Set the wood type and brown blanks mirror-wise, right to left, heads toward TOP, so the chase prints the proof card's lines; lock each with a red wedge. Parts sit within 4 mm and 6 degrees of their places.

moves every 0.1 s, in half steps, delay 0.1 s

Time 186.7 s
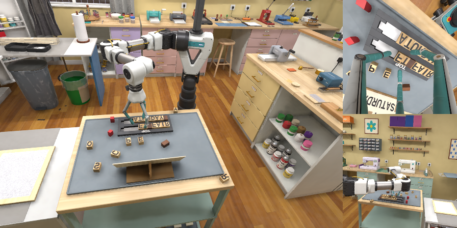C539 R469661437504600500599496515069t500464700i536521700m461523699e419598515

R567490552500580504500i496498500m504498500
R567494552502594504500i496498500m504498500
R562496550502602504500i498498500m504498500e503494496
R557498546504606505500m504498500
R554498543504606505500m503498500
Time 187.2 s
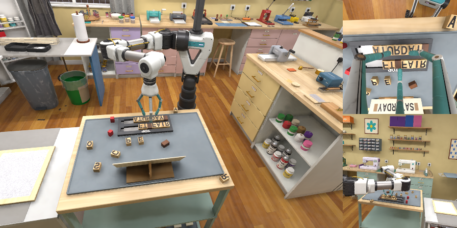C539 R482660448500600499585500448062t500464700i532518700m466520699e420597515

R553498541506606504500
R549498539505608502500
R549498539505608502500e508494489
R547498538507608501500e506492493
R547496538507608501500e506492493
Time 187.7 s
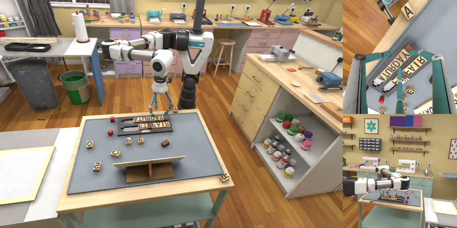C539 R492660457499600504520505402061t500464700i532518700m468519699e422596511

R547498538506608499500e503496496
R548498539505606497500e500500500
R548498541505606497500e497498504
R549498543505606496500e494500507
R552498544505606496500e490498511
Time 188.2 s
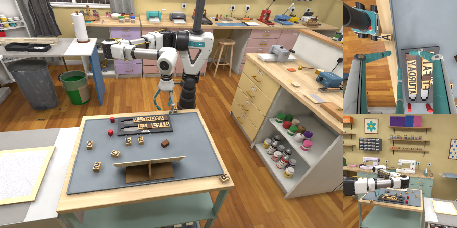C539 R503660466505600507442509419061t500464700i532518700m468519699e423595510

R554500548504606494500
R557504550504600494500
R557512550502588495500
R549522543503564496500
R538530533501540497500
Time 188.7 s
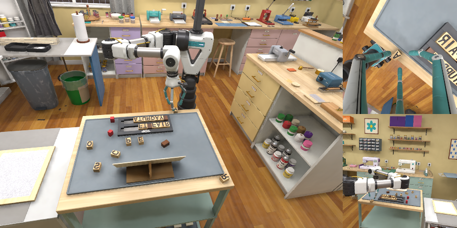C539 R515662476513599503404513476061t500464700i532518700m468519699e423596511

R523524520501520497500
hold
hold
hold
hold
hold
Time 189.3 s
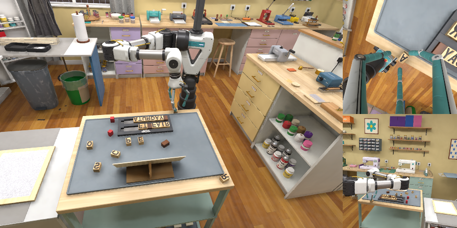C539 R518665478514599502402514485061t500464700i532518700m468519699e423598510

hold
R501518502t500505500i495497500m504498500
R500534500501498502500
R501536502t500505500i495497500m504497500
R502522499t500505500i495497500m504497500
Rt500505500i495497500m504497500
R502506504t500505500m504498500
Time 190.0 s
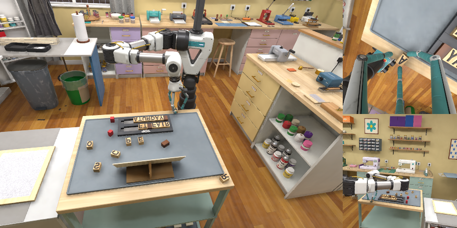C539 R517671477513599502402513484047t500471700i526515699m473515699e423601510

Rt500505500i496498500m504498500
Rt500505500i500501500m504498500
Rt500505500m500501500
Rt500505500
Rt500505500i501501501m499501500
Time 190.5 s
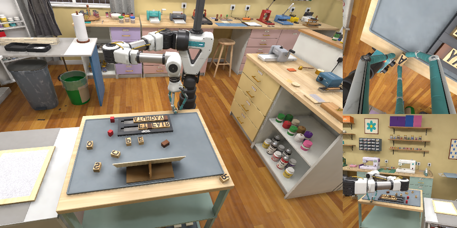C539 R517671478513599502402513484037t500479700i523513698m476514700e423601510

Rt500505500
Rt500505500
Rt500505500
Rt500505500
Rt500505500
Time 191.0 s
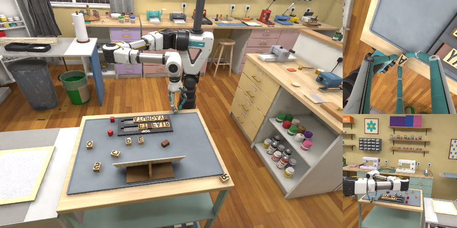C539 R517671478513599502402513484032t500488700i523513698m475514700e423601510

Rt500505500
Rt500505500
Rt500505500
Rt500501500i500501501m502499500
Rt500504498i494498499m508496498
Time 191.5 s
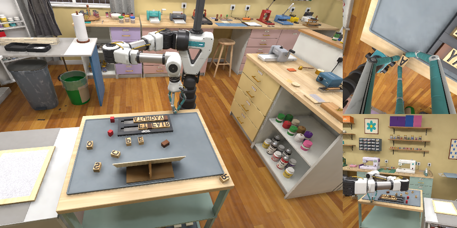C539 R517671478513599502402513484028t500495700i523513698m475514700e423601510

Ri494497499
Rt500505498i493497499m508496498
R504496503
R501480502
R496460500t500503499e491474509
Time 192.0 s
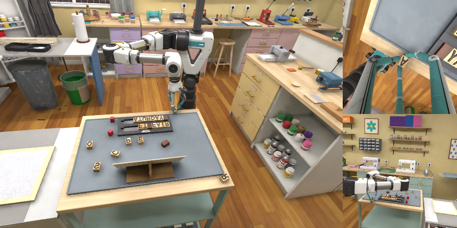C539 R517671478513599503402514484024t500497698i522512699m477513699e423601510

R479434499t500501500i494498499m505498499e480462523
R461422497t500499500m505499499e471458536
R429422491e457464558
R405434486500500500500m506500499e447474576
R392452483t500501500i496499499m505498499
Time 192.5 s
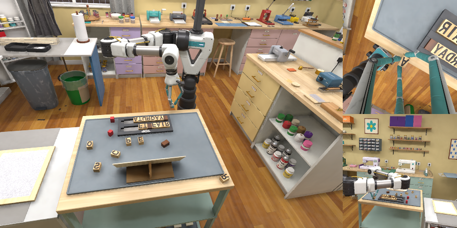C539 R509657476514599502402514484023t500497698i522511699m477512699e417593519

R396468485
R414484488m505498499
R438496490
R466500494
Rm504499499
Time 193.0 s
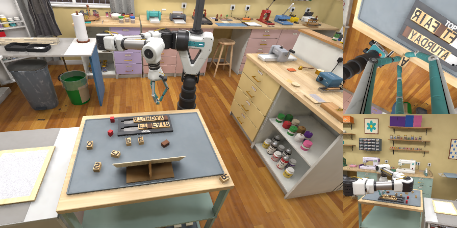C539 R489653473514599502402514484022t500497698i522511699m478511699e410593531

hold
hold
Rt500501499
Ri497498499
B504501500
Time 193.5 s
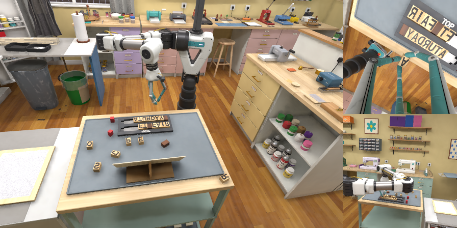C539 R488653473514599502402514484022t500497698i521511699m478511699e410593531

Rt500501500 B515506502
B530512503
Ri497499500 B541517504
Ri497500500 B546519505
B543518504
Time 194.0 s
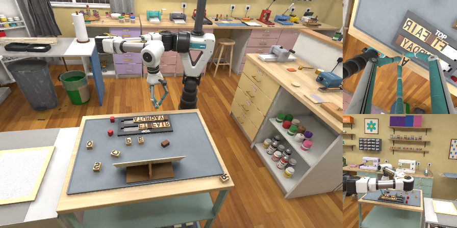C539 R492653458514599502402514483020t500498698i521510699m479511699e416593511

B534514503
Rt500501500i496499499m504499499 B519507502
hold
hold
Rt500501500
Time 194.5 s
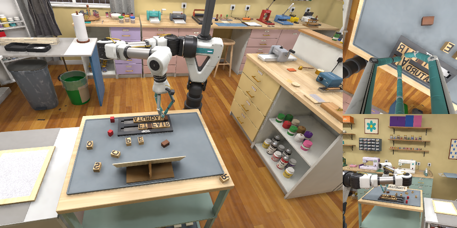C539 R498652445513599503403514482020t500498698i520511699m479511699e418593503

R502500499
hold
hold
Ri495499499m505499499
Ri494499499m506499499
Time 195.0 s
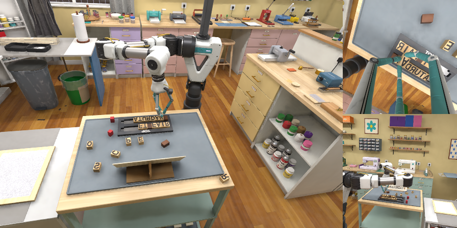C539 R497653445514599502403514482021t500499698i522511699m478511699e418593502

hold
Rm507499499
hold
Ri495498499m506498499
R496498500500490500500
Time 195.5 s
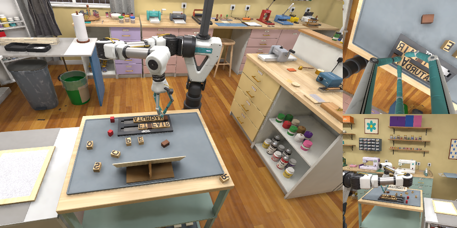C539 R497653445514599503403514482022t500499698i522511699m477512699e418593502

R485500496498476501500
R472502491498452501500i494499499
R463504486497430499500
R458504486497412499500
R458504486496400500500
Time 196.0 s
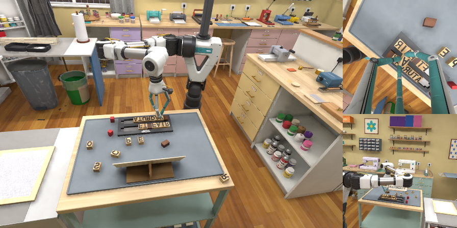C539 R492653443513599506413514452022t500499698i522511699m477512699e418594503

R458502486496392500500t500502499i493498498m507498498e498506501
R461502487495390498500i492498498e500504500
R463504486497390497500e501504497
R466504487497390497500m508498498
R466504489499388498500
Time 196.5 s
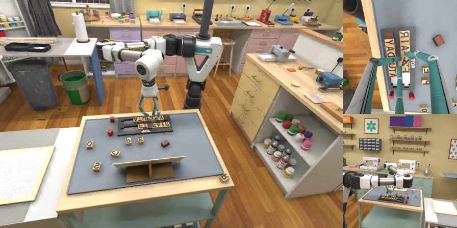C539 R482655440508599511476512404021t500499698i522511699m477511699e418595502

R466502489499390498500
R466502489498390496500
R466502489500390496500e501504497
R466502489501388497500e501502497
R466502487501388497500
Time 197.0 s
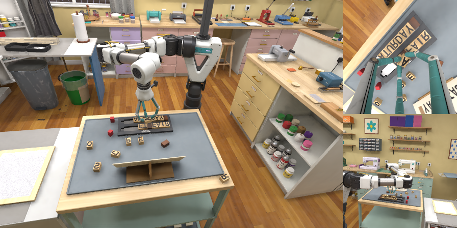C539 R473656437500599514557511418021t500499698i522511699m477512699e419597500

R464502488503390497500
R462504489504390498500
R457506489504394498500
R457508487504398498500
R455514488502418499500e492504517
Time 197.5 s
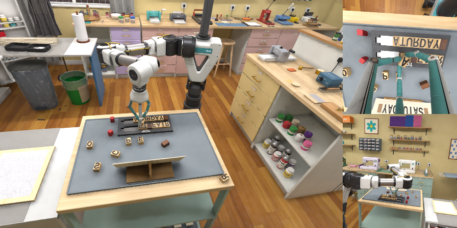C539 R464657434491599512599510488021t500499698i522511699m477512699e419599501

R460520490503444501500
R471516494501470502500
Rt500501500i493499499m507499499
R497502499i494500499m506499499
hold
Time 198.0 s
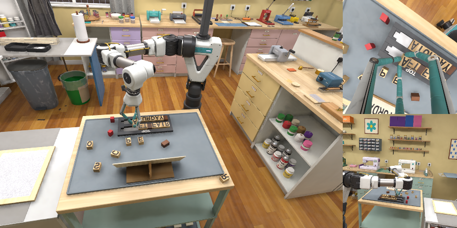C539 R456661432488599510597510522022t500499698i522511699m477512699e418599502

R503498501
Rt500500499
hold
hold
R505496502i495498499m506498499
hold
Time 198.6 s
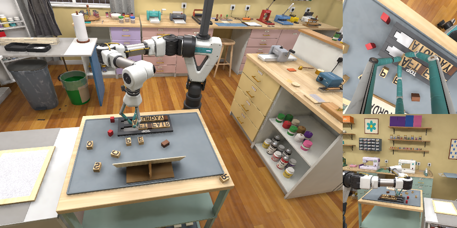C539 R456661432488599510597510521022t500499697i522512699m477512699e418599502

hold
hold
Ri494499499
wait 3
R496510500501506488500
R489520500503512481500
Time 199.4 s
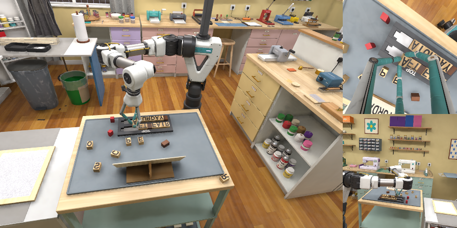C539 R457661432488599510597510521022t500499697i522511699m477511699e418599503

R490526502502512484500
R499522503500506491500
R507512501
R510506498497500499500
R508504503490500498500
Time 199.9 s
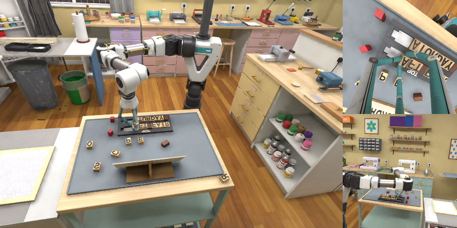C539 R456666431497599512599501516022t500499697i522511699m477511699e417601505

R509508509483500497500
R506508513481500498500t500501500
R505508511484500499500
R505504506488500499500
hold
